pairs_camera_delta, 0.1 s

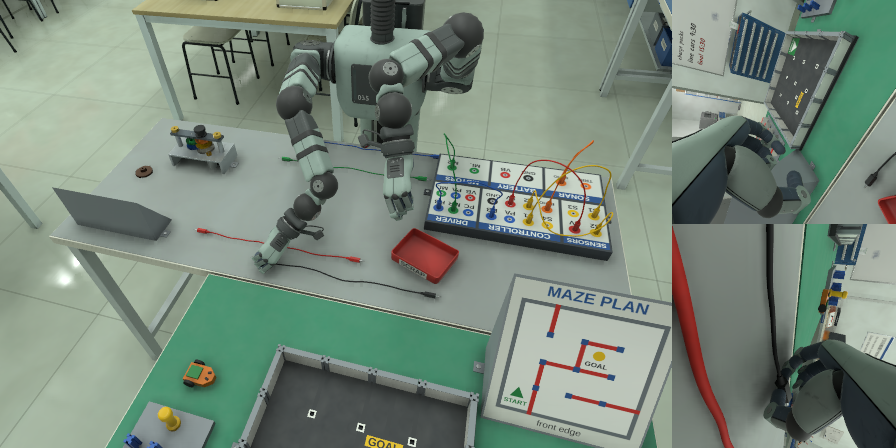R -201 99 1191, -63 38 68, -28 70 -65, 1, tips 14 28 89, 18 48 90, 6 37 59, -8 34 53. L 139 -26 928, 38 70 60, 29 -71 65, 14, tips 15 -21 90, 14 -58 91, 5 -36 62, -8 -34 55. Base. Camera 925, -5 -68 -73

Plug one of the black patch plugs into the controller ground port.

R: position x=+2 y=-5 z=-5 rotation rx=+0.3 ry=+0.0 rz=+0.0 grip=-1 thumb thumb_x=+2 thumb_y=+14 thumb_z=-8 index index_x=+1 index_y=-14 index_z=-8 middle middle_x=+0 middle_y=+0 middle_z=-2 ring ring_x=+0 ring_y=+0 ring_z=-2 | L: position x=+0 y=+1 z=+0 grip=+1 thumb thumb_x=+0 thumb_y=+1 thumb_z=+0 index index_x=+0 index_y=-1 index_z=+0 middle middle_x=+0 middle_y=+0 middle_z=+0 ring ring_x=+0 ring_y=+0 ring_z=+0 | base forward=+0 left=+0 turn_left=+0.0
